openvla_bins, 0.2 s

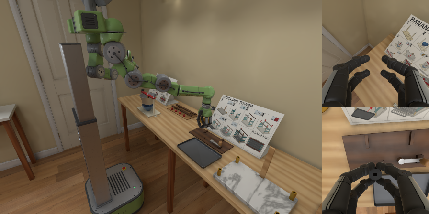R 304 137 1098, -1 91 41, 53 35 -77, 2, tips 19 -8 146, 18 9 146, -18 8 146, -18 -8 146. L -292 -399 1699, 14 43 89, 98 9 -20, 24, tips 18 20 147, 18 -20 146, -18 -20 146, -18 20 147. Base. Camera 668, 1 -91 -41

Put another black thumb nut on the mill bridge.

130 129 128 128 128 128 5 128 128 128 128 128 128 128 128 128 128 128 128 130 128 127 128 128 128 50 128 128 128 128 128 128 128 128 128 128 128 128 123 134 128
